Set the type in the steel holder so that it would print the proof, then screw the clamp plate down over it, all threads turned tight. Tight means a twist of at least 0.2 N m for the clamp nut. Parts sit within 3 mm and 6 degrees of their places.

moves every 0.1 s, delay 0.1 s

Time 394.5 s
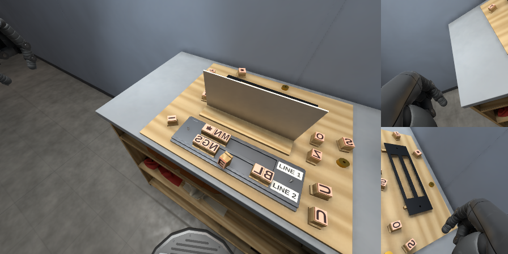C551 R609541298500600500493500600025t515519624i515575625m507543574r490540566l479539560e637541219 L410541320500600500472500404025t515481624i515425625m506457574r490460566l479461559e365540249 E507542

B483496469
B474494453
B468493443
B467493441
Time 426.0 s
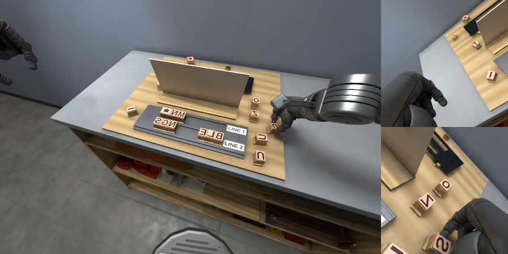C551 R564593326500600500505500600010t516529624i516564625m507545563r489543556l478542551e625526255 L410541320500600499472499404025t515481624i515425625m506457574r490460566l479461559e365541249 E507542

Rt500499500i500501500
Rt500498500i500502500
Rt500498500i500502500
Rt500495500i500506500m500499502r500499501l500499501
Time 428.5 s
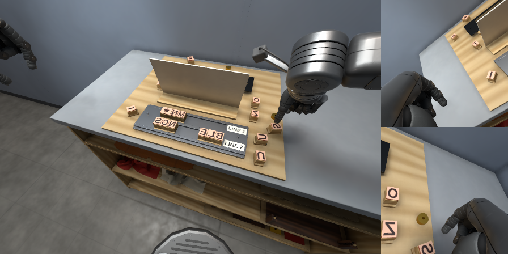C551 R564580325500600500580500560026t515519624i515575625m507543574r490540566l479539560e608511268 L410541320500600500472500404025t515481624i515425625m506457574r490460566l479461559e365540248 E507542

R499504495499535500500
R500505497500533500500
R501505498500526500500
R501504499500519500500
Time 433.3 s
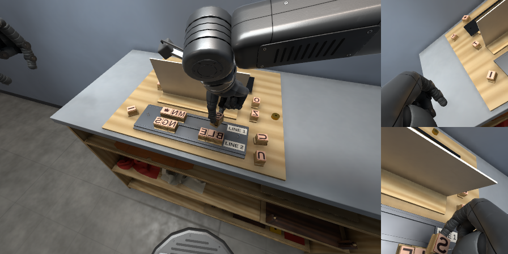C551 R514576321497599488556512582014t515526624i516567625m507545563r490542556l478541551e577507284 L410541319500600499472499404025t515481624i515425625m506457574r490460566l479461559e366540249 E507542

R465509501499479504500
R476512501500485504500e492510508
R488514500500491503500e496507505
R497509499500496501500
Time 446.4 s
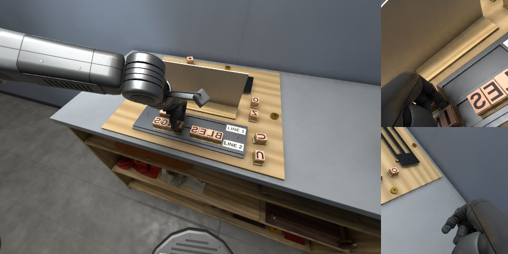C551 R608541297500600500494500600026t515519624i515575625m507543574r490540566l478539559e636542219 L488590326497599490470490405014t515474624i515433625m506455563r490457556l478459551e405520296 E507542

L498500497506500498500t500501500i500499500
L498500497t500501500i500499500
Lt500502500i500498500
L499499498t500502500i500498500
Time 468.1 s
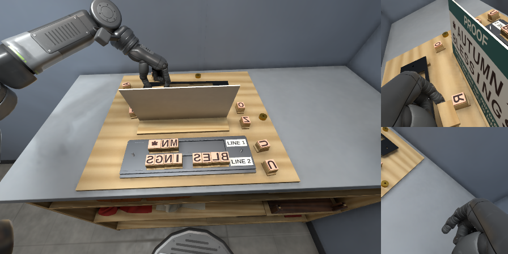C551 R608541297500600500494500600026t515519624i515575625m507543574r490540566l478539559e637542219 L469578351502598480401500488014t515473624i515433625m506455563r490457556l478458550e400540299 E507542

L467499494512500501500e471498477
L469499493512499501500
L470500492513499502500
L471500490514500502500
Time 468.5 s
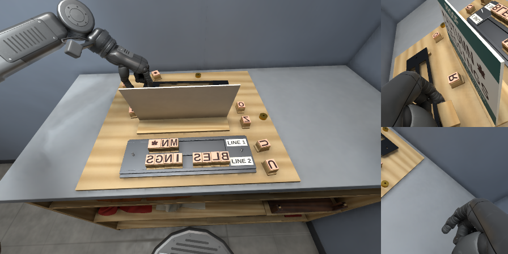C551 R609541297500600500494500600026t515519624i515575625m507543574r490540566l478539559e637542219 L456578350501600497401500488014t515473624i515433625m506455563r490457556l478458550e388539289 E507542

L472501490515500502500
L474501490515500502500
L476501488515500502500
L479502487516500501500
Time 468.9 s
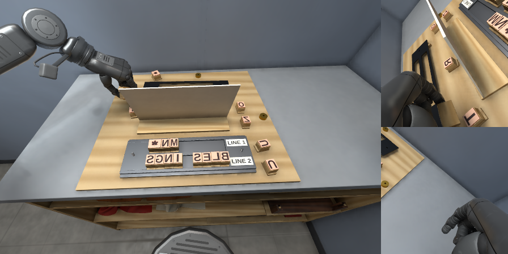C551 R609541297500600500494500600026t515519624i515575625m507543574r490540566l478539559e637542219 L445579347497598518401500487014t515473624i515433625m506455563r490457556l478458550e377542277 E507542

L481503486517500501500
L482504485517500502500
L485503484517500502500
L488504484517500502500
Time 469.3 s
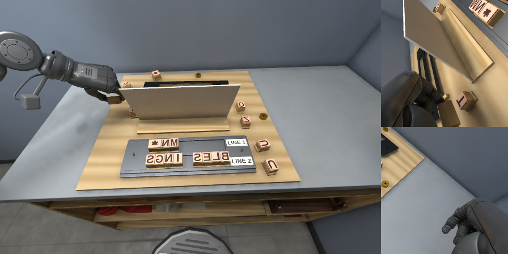C551 R609541297500600500494500600026t515519624i515575625m507543574r490540566l478539559e637542219 L436580342495591540401500487014t515473624i515433625m506455563r490457556l478458550e369546262 E507542

L491505484517500502500
L494507484517500502500
L496507484516500502500
L499507486513500502500
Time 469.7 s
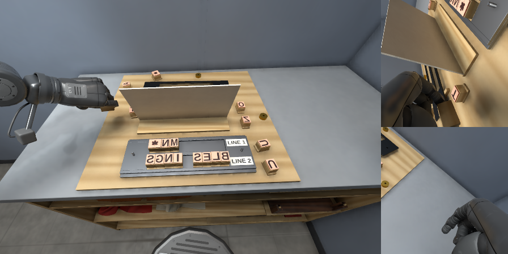C551 R609541297500600500494500600026t515519624i515575625m507543574r490540566l478539559e637542219 L432582336492578562401500487014t515473624i515433625m506455563r490457556l478458550e364550246 E507542

L500507488510500501500
L502508490508500501500
L502507492506500500500
L502507495504500500500
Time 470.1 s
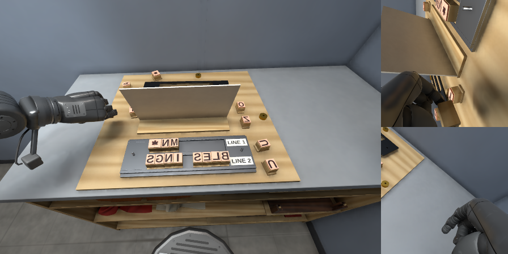C551 R609541297500600500494500600026t515519624i515575625m507543574r490540566l478539559e637542220 L432584332490567574401500487014t515474624i515433625m506455563r490457556l478458550e363552237 E507542

L501511497
L500516499
L500518500
L500517501
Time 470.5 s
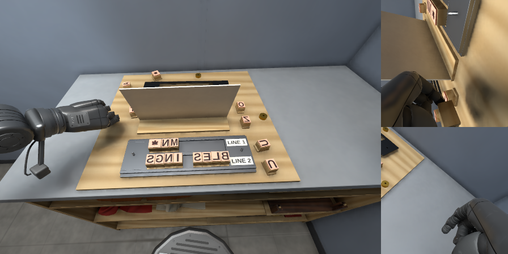C551 R609541297500600500494500600026t515519624i515575625m507543574r490540566l478539559e637542220 L433589330490564576401500487014t515474624i515433625m506455563r490457556l478458550e362552235 E507542

L500513501
L500509500
L500505500
L500503500t500493498i501507499
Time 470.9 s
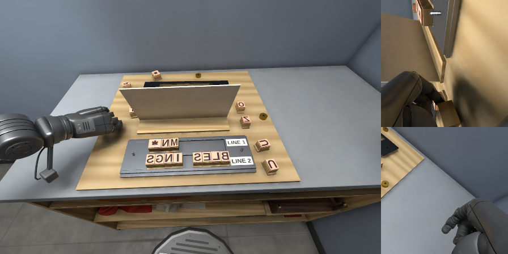C551 R609541297500600500494500600026t515519624i515575625m507543574r490540566l478539559e637542219 L433595330490564576401500487014t515474624i515433625m506455563r490457556l478458550e362552235 E507542

Lt500498500i500502500
Lt500501500i500499500
Lt500501500
Lt500502500i500498500
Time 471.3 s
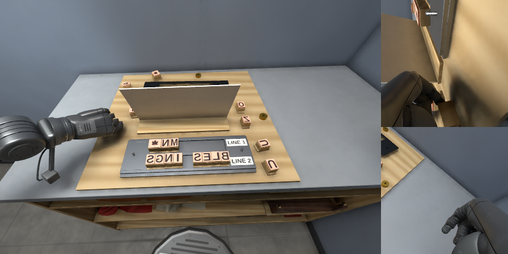C551 R609541297500600500494500600026t515519624i515575625m507543574r490540566l478539559e637542220 L433596330490564576401500487017t514475624i515432625m506455563r490457556l478458550e362552235 E507542

Lt500502500i500498500
Lt500506500i500494500m500500502r500501501l500501501
Lt500507500i500494500m500501505r500500503l501503503
Li500495500m500500506r500501504l500501504
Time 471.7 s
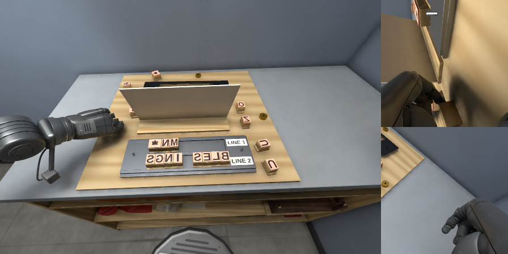C551 R609541297500600500494500600026t515519624i515575625m507543574r490540566l478539559e637542220 L433596330490564576401500487021t514478624i515429625m506455563r490457556l478458551e362552235 E507542

Li500497500m500500506r500503504l501502504
Lm500500505r500502505l501501505
Lm500501504r500501505
L499499500m500501503l500499503
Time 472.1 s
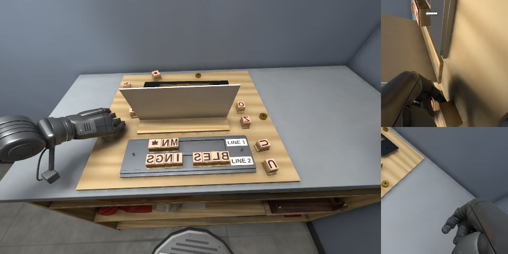C551 R609541297500600500494500600026t515519624i515575625m507543574r490540566l478539559e637542220 L433596330490564576401500487028t514483624i515423625m506456571r490460562l479461556e362552235 E507542

L499497500498500500500r500500502l500500502
L499494500495500500500m500500501
L500491501492500499500r500500501
L500490501488500498500
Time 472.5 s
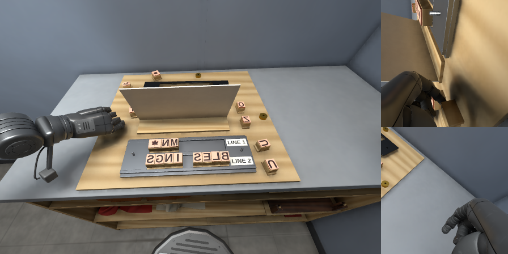C551 R609540297500600500494500600026t515519624i515575625m507543574r490540566l478539559e637542220 L433594330490568573401500487028t514483624i515423625m506457574r490460565l479461559e362552237 E507542

L500490503483500498500
L499490505479500498500
L499490508476500497500
L499491509474500497500
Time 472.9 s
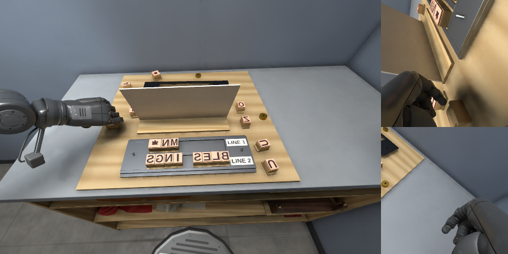C551 R609541297500600501494500600026t515519624i515575625m507543574r490540566l478539559e637542220 L432591331493584554401500487028t514483624i515423625m506457574r490460566l479461560e364551246 E507542

L499493509473500497500e510490539
L499495509473500497500e512487538
L498496509473499497500e514489536
L498497509472499497500
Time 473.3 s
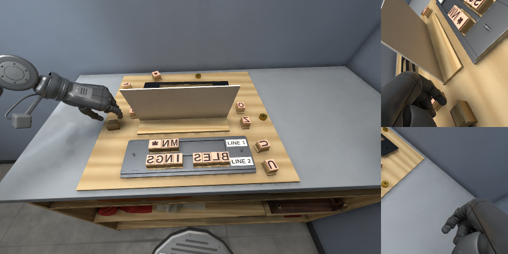C551 R609541297500600500494500600026t515519624i515575625m507543574r490540566l478539559e637543219 L432589333498598518401500487028t514483624i515423625m506457574r490460566l479461560e369547262 E507542

L499498509473500497500
L499499509473500496500
L499501509473500497500
L498502509473500497500
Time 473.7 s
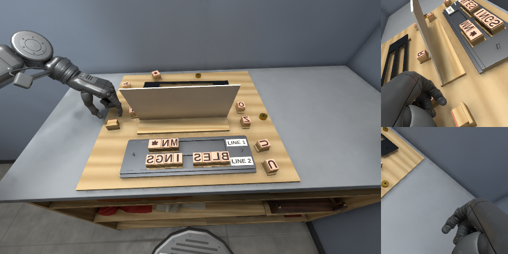C551 R609541297500600500494500600026t515519624i515575625m507543574r490540566l478539559e637542219 L432589335503599483401500487028t514483624i515423625m506457574r490460566l479461560e375545273 E507542

L498503508474500497500
L498503507477500498500
L499503505481500498500e524505525
L499502504484500498500e522503520
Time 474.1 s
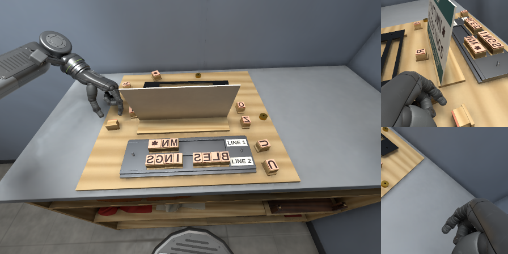C551 R609541297500600500494500600026t515519624i515575625m507543574r490540566l478539559e637542219 L431589337507584446401500487028t514483624i515423625m506457574r490460566l479461560e388548290 E507542

L499502502488500499500
L499501501492500500500
L499500500496500500500
hold
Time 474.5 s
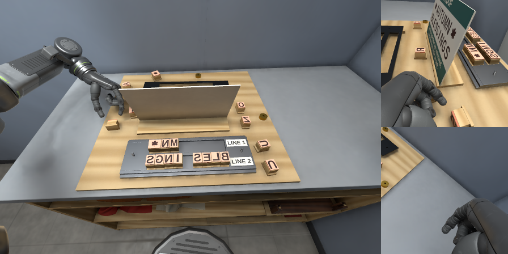C551 R609541297500600500494500600026t515519624i515575625m507543574r490540566l478539559e637542219 L431590338509575434401500487028t514483624i515423625m506457574r490460566l479461560e392549294 E507542

hold
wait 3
L500500500
hold
hold
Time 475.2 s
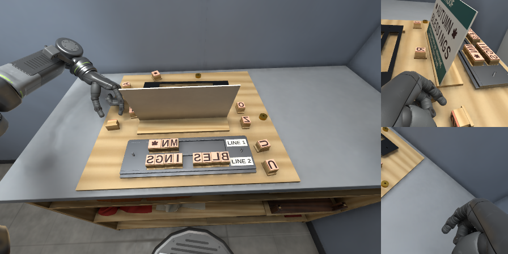C551 R609541297500600500494500600026t515519624i515575625m507543574r490540566l478539559e637542219 L431590338509574433401500487028t514483624i515423625m506457574r490460566l479461560e393549294 E507542

hold
L501502494t501498500i501502500
L503506489t501494500i501506500m500500498r500500499l500499499
L503509487t500499500i500501500m500499500r499500500l500499500
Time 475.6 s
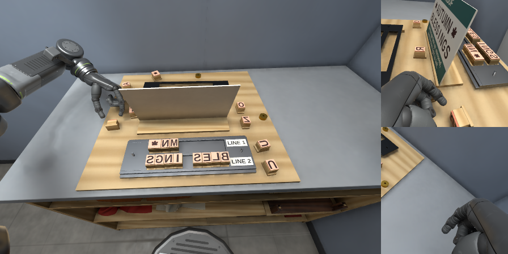C551 R609541297500600500494500600026t515519624i515575625m507543574r490540566l478539559e637542219 L432591337509574433401500487027t515482624i515424625m506457574r490460566l479461560e392549294 E507542

L501509488t500501500m500500501r500500501
L501508491m500500501r500500501l500500501
L500505493t500498500i500502500
L500503496r500500499l501500500
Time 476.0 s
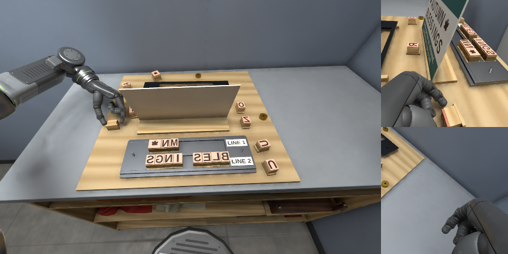C551 R609541297500600500494500600026t515519624i515575625m507543574r490540566l478539559e637542219 L433595333509574433401500487026t515482624i515425625m506456574r490460566l478461560e389551291 E507542

Lt501493499i501506499m500500498r500500498l501500498
Lt500498500i500502500m499500500r500500499l501500500
L500499499t500498500i500502500m499500500
Lt499501501i499499501m500500501r500500501l500500501
Lt500498500i500501500
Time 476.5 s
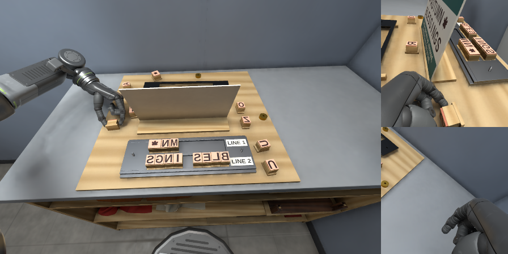C551 R609541297500600500494500600026t515519624i515575625m507543574r490540566l478539559e637542219 L433596332509574433401500487019t515477624i516429625m506457574r490460566l479461559e388551290 E507542

Lt500493499i500507499m501500498r500500498l500500498
Lt500496500i500504500m500500501r500499500l500501500
Lt500497500i500503500m500500501r500500501
L499499499t500499500i500501500m500500501r500500501l500500501
Lt501494499i501506499m500500498r500500498l500499498
Lt501491498i501510498m500500497r500500497l501500497
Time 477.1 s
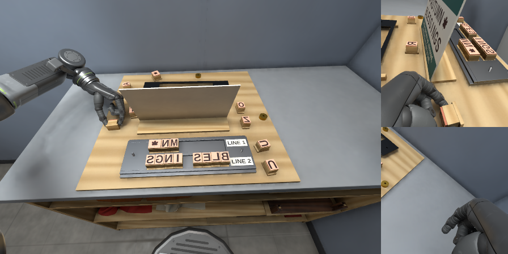C551 R609541297500600500494500600026t515519624i515575625m507543574r490540566l478539559e637542219 L433596332509574433401500487014t515473624i516431625m506457573r490460565l478461559e388551290 E507542

Lm500500497r500500497l501499497
Lt501489497i501511497m500500497r500500497l501499497
L500497499m500500497r500500497
L500496499m500500497r500500497l500500498
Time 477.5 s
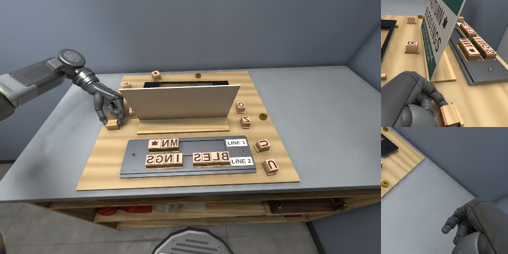C551 R609541297500600500494500600026t515519624i515575625m507543574r490540566l478539559e637542219 L433596332509574433401500487013t515473624i515433625m506457569r490460561l479460555e388551290 E507542

L500494498502500500500m500500497r500500497l500500498
L499493498504500500500
L499492498507500501500m500500497r500499498l500499498
L500492499509499501500
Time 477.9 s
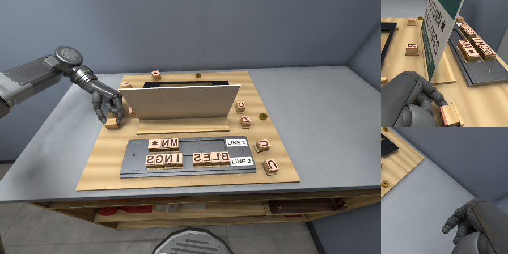C551 R609541297500600500494500600026t515519624i515575625m507543574r490540566l478539559e637542219 L433594332509577436401500487013t515473624i515433625m506457566r490460559l479460553e387550289 E507542

L500490499513499501500
L499490498516498502500t500489498m500499498r499499498l500499499
L499490497519498503500
L499491497520498503500e481490474
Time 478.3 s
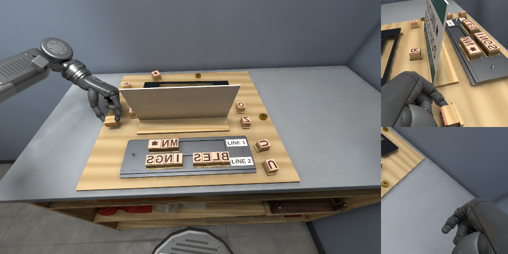C551 R609541297500600500494500600026t515519624i515575625m507543574r490540566l478539559e637542219 L433591332507589455401500485014t515473624i515433625m506456563r490458556l478458551e380547281 E507542

L499492497521498503500t501489497m500499499r500498499
L499493497522498503500
L499495497522497503500
L499495497523497504500
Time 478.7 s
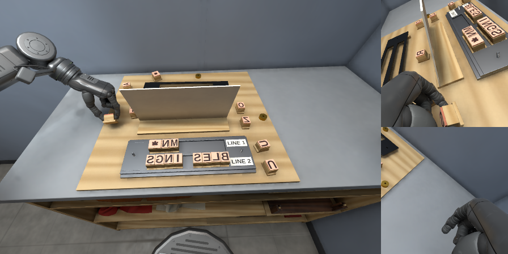C551 R609541297500600500494500600026t515519624i515575625m507543574r490540566l478539559e637542219 L432589333503599485402500481014t515473624i515433625m506455562r490457556l478458551e373546270 E507542

L499496497522497504500
L500497497522498504500
L500499497522498504500
L500499498522498505500
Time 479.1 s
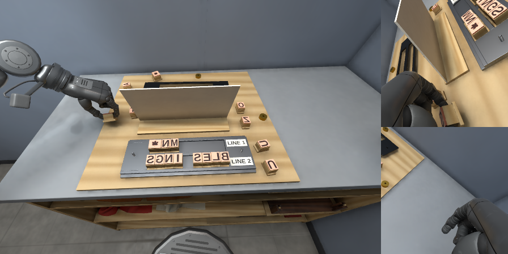C551 R609541297500600500494500600026t515519624i515575625m507543574r490540566l478539559e637542219 L432588333497599513402500478014t515473624i515433625m506455562r490457556l478458551e369547262 E507542

L500500498522497505500
L500502497522497505500
L500503497521498505500
L500504497521498505500
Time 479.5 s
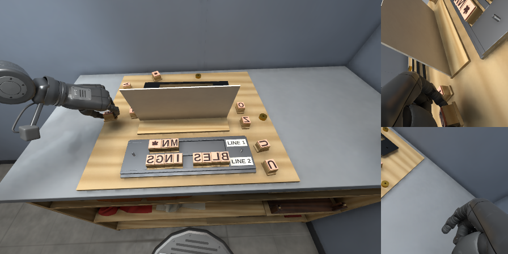C551 R609541297500600500494500600026t515519624i515575625m507543574r490540566l478539559e637542219 L432588334488588546403500474014t515473624i515433625m506455562r490457556l478458551e364550249 E507542

L500506498520498505500
L501506498517499505500
L501507498514499504500
L501507498511499503500
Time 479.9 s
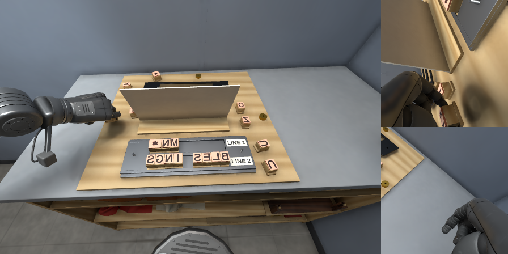C551 R609541297500600500494500600026t515519624i515575625m507543574r490540566l478539559e637542220 L432590334481573565404500472014t515473624i515433625m506455562r490457556l478458551e363551242 E507542

L500507498508499502500
L500506499505500501500
L500507499
L500507500
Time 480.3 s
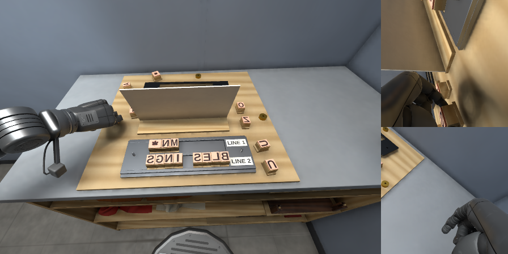C551 R609541297500600500494500600026t515519624i515575625m507543574r490540566l478539559e637542220 L432593333479567571404500472014t515473624i515433625m506455562r490457556l478458551e363552240 E507542

L500506500
L500505500
L500503500
Lt501492498i501508498
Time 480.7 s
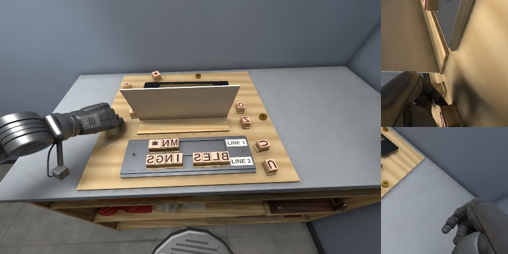C551 R609541297500600500494500600026t515519624i515575625m507543574r490540566l478539559e637542219 L432595333479567571404500472014t515473624i515433625m506455562r490457556l478458551e363552240 E507542

Lt500497500i500503500
L500500500t500501500i500499500
Lt500501500i500499500
Lt500502500i500498500
Lt500502500i500498500
Lt500506500i500495500m500501502r500501501l500501501
Lm500501506r500501502l500500503
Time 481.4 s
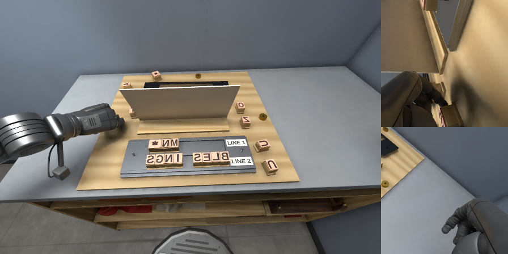C551 R609541297500600500494500600026t515519624i515575625m507543574r490540566l478539559e637542219 L432596333479567571404500472018t515476624i515430625m506455562r490457556l478458551e363552241 E507542

Lr500502506l500501504
Lt501502500i500498500m500500506r500501504l501503504
Lm500500506r500501506l501502504
L500496498r500501505l501501504
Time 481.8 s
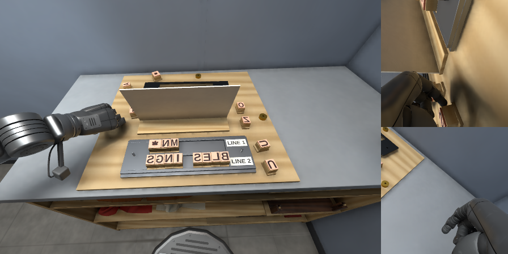C551 R609541297500600500494500600026t515519624i515575625m507543574r490540566l478539559e637542219 L432596333479567571404500472025t515481624i515426625m506456569r490459561l478460555e363552241 E507542

L501493495t500501500m500500503r500501503l500500502
L502487493r500500502l500500502
L502485492r500500501
L501489494500500501500
